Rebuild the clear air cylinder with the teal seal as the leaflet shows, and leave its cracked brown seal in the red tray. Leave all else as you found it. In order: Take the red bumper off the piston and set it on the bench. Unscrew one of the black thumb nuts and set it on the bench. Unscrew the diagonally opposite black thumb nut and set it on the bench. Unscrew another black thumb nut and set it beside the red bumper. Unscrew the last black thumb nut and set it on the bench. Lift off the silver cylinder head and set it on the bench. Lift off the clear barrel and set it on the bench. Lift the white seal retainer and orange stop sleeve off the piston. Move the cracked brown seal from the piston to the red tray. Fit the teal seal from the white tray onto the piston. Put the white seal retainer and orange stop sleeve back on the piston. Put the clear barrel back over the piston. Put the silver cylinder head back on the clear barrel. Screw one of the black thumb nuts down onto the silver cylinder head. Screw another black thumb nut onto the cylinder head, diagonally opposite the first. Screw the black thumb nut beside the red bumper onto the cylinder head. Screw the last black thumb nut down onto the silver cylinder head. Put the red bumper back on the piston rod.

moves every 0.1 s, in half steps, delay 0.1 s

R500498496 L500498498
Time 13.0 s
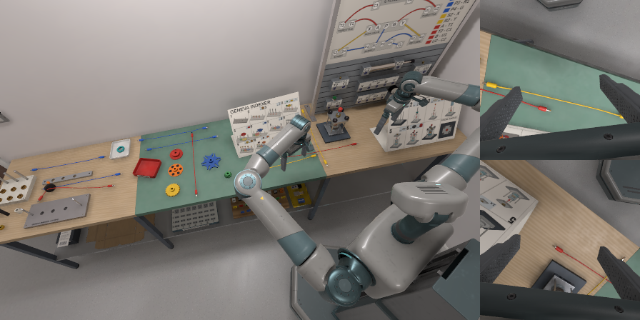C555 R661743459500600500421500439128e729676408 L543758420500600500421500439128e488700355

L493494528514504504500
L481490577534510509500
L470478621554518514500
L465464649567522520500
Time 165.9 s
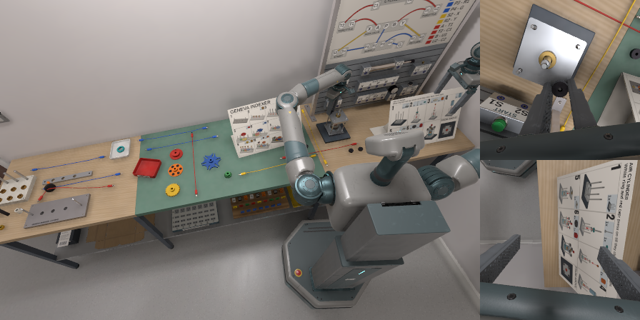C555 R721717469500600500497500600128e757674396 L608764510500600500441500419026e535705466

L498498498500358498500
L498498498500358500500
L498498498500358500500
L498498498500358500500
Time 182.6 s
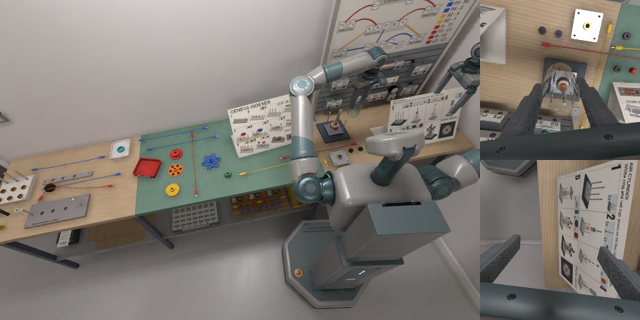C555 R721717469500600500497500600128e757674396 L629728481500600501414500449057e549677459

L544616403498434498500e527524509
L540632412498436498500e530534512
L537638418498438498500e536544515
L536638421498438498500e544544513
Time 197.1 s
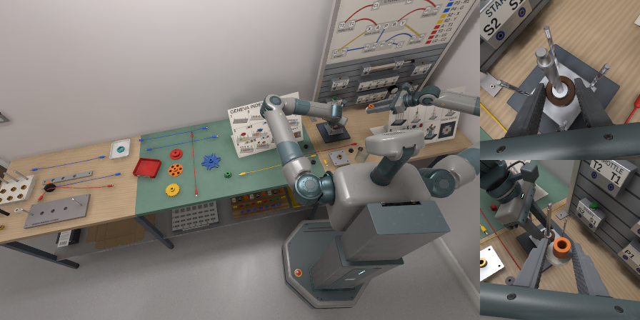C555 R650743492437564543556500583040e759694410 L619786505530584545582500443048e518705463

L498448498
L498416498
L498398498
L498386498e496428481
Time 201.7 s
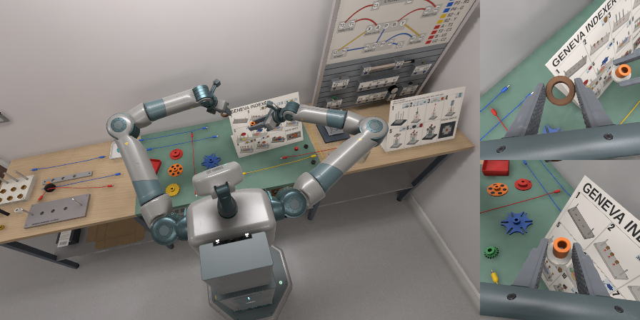C555 R489742471431564532541500591040e610694408 L456722478523584549591500458048e364670407

B499507501
hold
hold
hold
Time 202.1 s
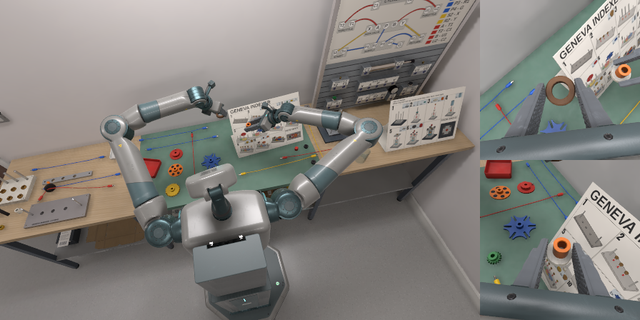C555 R486742470430564532541500591040e608695408 L454722477523584549591500459048e362670406

hold
hold
L471508491500490500500
L444522485500480500500
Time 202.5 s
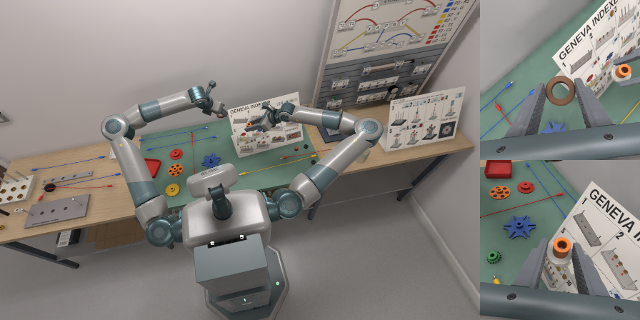C555 R487743470430564531541500591040e608695408 L454722477523584549591500459048e362669406

L406538477500468500500
L379550468500460500500
L362558464500452500500e427510457
L354560463500448500500e427512455
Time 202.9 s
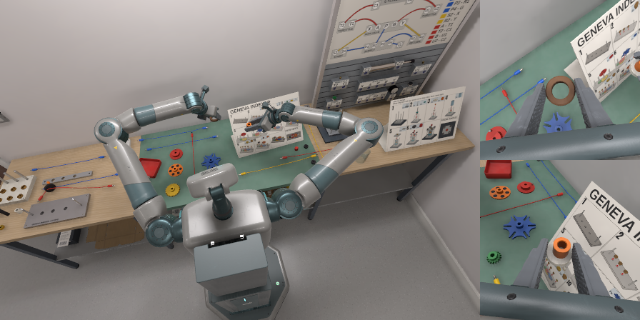C555 R487743470430564531541500591040e608695408 L439728474514584553597500476048e351671400

L352562462499448502500e430516454
L352562462497448501500e433524457
L352564462497448501500e435528458
L350564461500446500500e437532458
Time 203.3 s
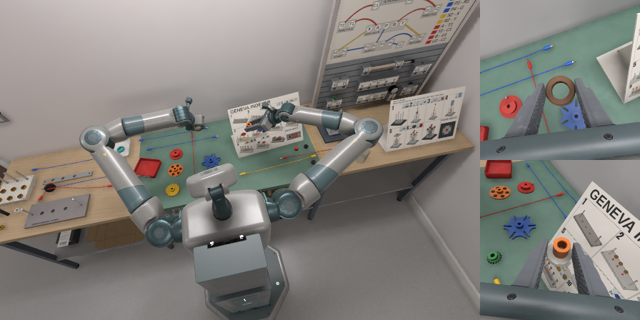C555 R487743470430564531541500591040e608695408 L418737469500584555600500501048e342673394

L350564461500446500500e440536460
L352562462500446500500e441538458
L352562462499448502500e443542459
L351562464499448502500e446542458
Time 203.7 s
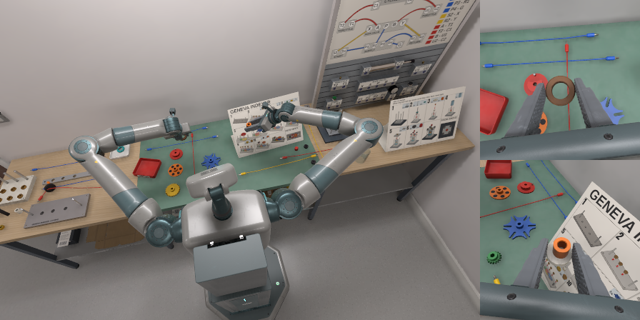C555 R487742470430564531541500591040e608695408 L394748463484584552595499531048e331678386

L352562462499448502500e448544456
L352564462499448502500e450546457
L352564462499446502500e452550458
L352562462500446500500e458546458
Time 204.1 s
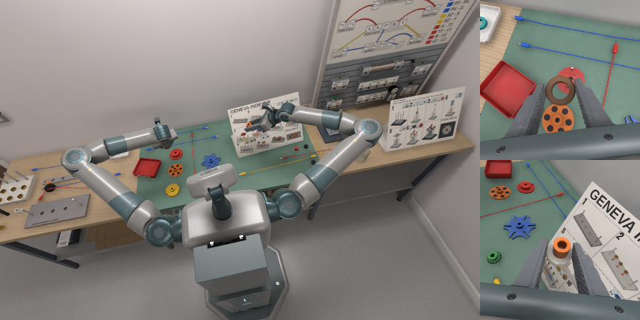C555 R487743470430564531541500591040e608695408 L369759457469584545582500557048e322686378

L352562462500446500500e459546456
L352562462499448502500e463546458
L357564464499450502500e466546461
L369566467499454502500e473546470
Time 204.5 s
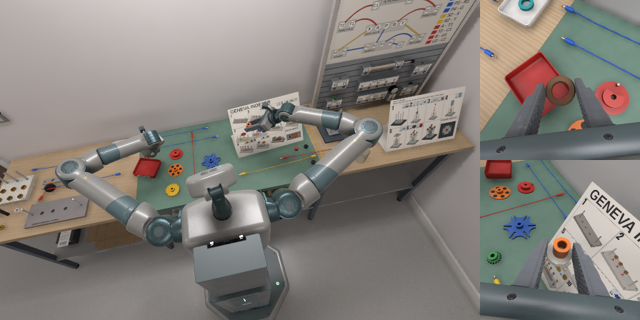C555 R487742470430564531541500591040e608695408 L345769452458584533561500579048e315693371

L405568474501466503500e482540485
L444564483501480503500
L476544491
hold
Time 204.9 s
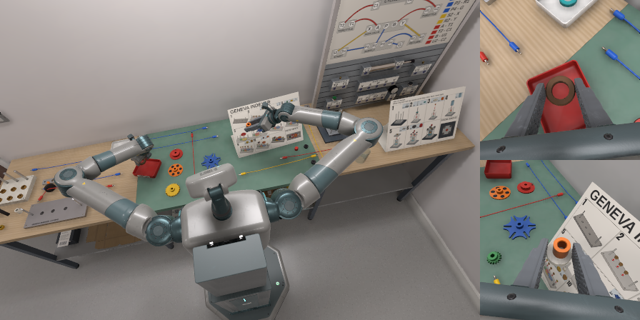C555 R486742470430564531541500591040e608694408 L327781447451584523543500590048e311700367

hold
L501500498
hold
hold
hold
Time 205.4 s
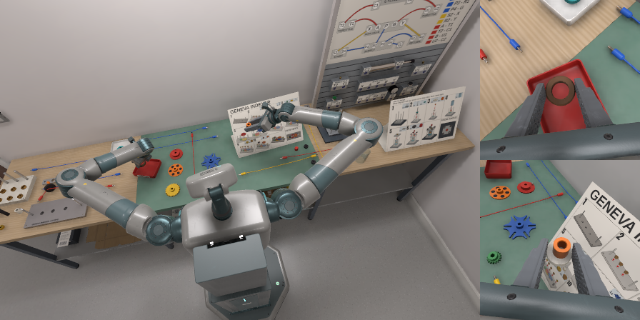C555 R486742470430564531541500591040e608694408 L326784447450584523542500591048e311702367

hold
L502496501
hold
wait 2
L501498498
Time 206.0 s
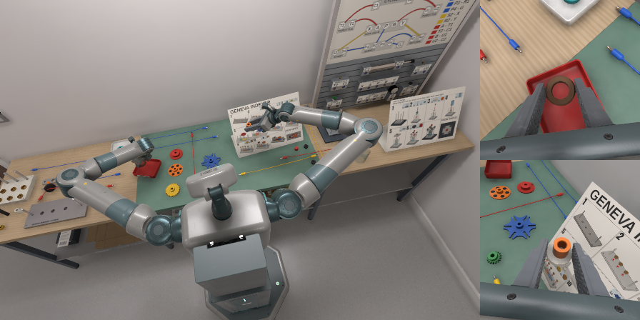C555 R487742470430564531541500591040e608694408 L326783447450584523542500591048e311702367

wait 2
L512512496
L523528496
L525546497
L520556497
L511560498501500498500e508522523
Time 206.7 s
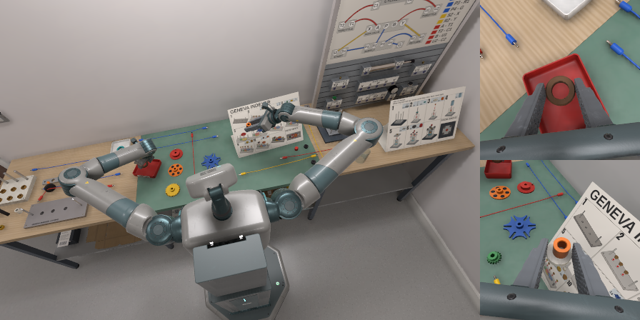C555 R487743470430564531541500591040e608694408 L329788447450584523542500591048e312704370

L505556498e506520517
L503538497e507516516
L501518496500500500510e502512507
L501504498
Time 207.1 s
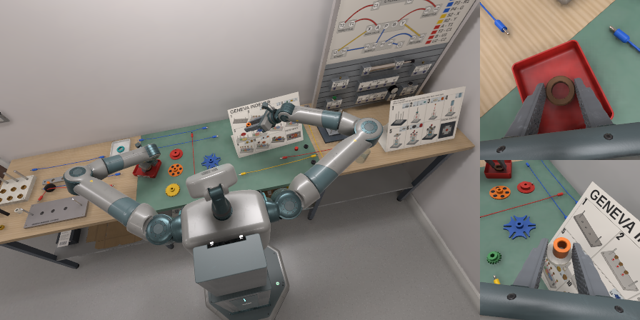C555 R486742470430564531541500591040e608695408 L330797447451584523541500591048e313707372

hold
hold
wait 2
L501478498
L501456498
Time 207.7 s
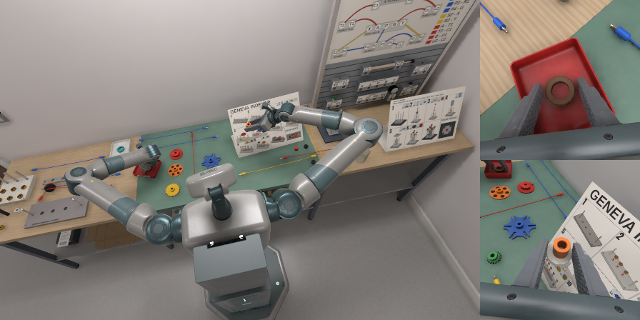C555 R487743470430564531541500591040e608695408 L330797447451584523542500591058e313707372

L501426498
L499404497e497456480
L501386498e500446478
L501376498e502446479
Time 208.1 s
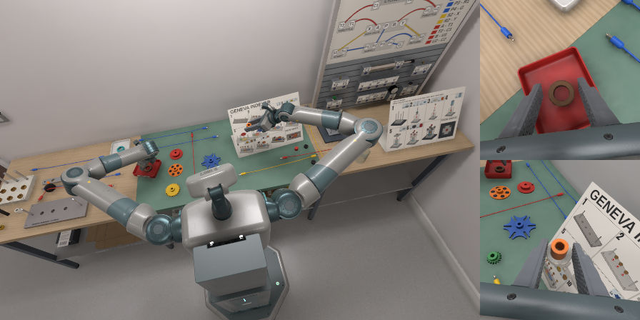C555 R486743470430564531541500591040e608695408 L330788447451584523542500591058e312703370

L501390498e504452484
L499412497e504462489
L499446497
hold
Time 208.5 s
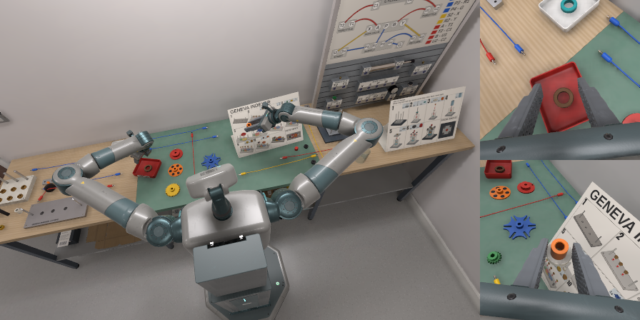C555 R487742470430564531541500591040e608695408 L330770447451584523542500591058e312695366

hold
hold
hold
hold
B502497497
